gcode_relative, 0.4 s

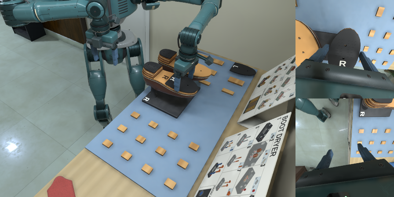R 425 -51 279, 0 0 -100, 56 83 0, 78. L 518 257 184, 0 0 -100, 62 -79 0, 95. Base. Camera 1187 -39 786, -70 15 -70, 21 98 0

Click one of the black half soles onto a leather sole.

T2 G91 G1 X0.5 Y0.3 Z-21.0 A0.0 B0.1 C0.0 S85.2
